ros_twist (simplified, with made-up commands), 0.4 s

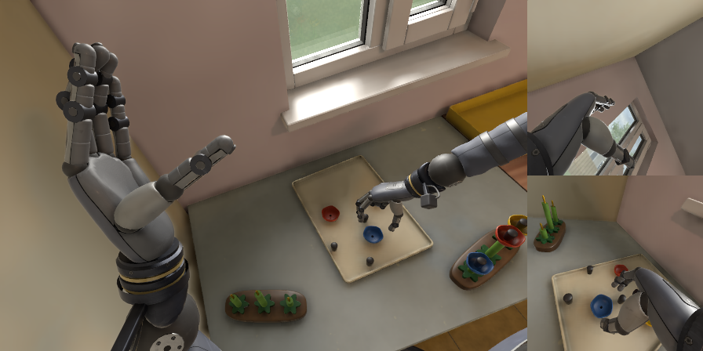R 430 -184 69, -17 30 -94, 87 50 0, 63, tips 15 8 125, 24 85 126, 6 86 126, -10 40 66, -22 39 60. L 401 171 682, 5 -80 60, -71 -45 -55, 96, tips 15 12 123, 21 -106 124, 4 -106 125, -13 -107 122, -28 -104 102. Camera 193 171 811, 59 -20 -78, -50 -85 -17

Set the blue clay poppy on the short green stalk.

right_twist: {linear: {x: -0.001, y: 0.001, z: -0.007}, angular: {x: 0.01, y: 0.00, z: 0.00}}
right_gripper: {position: 0.063}
right_thumb: {thumb_x: 0.000, thumb_y: 0.000, thumb_z: 0.000}
right_index: {index_x: 0.000, index_y: 0.000, index_z: 0.000}
right_middle: {middle_x: 0.000, middle_y: 0.000, middle_z: 0.000}
right_ring: {ring_x: 0.000, ring_y: 0.000, ring_z: 0.000}
right_little: {little_x: 0.000, little_y: 0.000, little_z: 0.000}
left_twist: {linear: {x: 0.000, y: 0.000, z: 0.000}, angular: {x: 0.00, y: 0.00, z: 0.00}}
left_gripper: {position: 0.096}
left_thumb: {thumb_x: 0.000, thumb_y: 0.000, thumb_z: 0.000}
left_index: {index_x: 0.000, index_y: 0.000, index_z: 0.000}
left_middle: {middle_x: 0.000, middle_y: 0.000, middle_z: 0.000}
left_ring: {ring_x: 0.000, ring_y: 0.000, ring_z: 0.000}
left_little: {little_x: 0.000, little_y: 0.000, little_z: 0.000}
